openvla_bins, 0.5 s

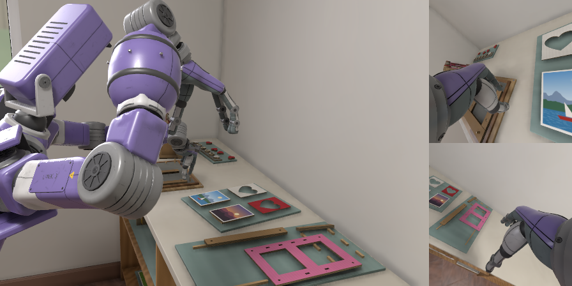R -26 -31 845, -4 96 29, 94 -7 34, 96, tips 15 -12 123, 21 106 124, 4 106 125, -13 107 122. L -102 117 1625, -13 92 38, -35 31 -88, 20, tips 15 -22 125, 15 -71 126, 6 -43 74, -10 -40 66. Base. Camera 661, 4 -96 -29

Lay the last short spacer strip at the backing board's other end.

128 128 128 128 128 128 255 128 128 128 128 128 128 128 128 128 128 128 128 151 134 111 136 189 152 54 128 128 128 128 128 128 128 128 128 128 128 128 128 128 128
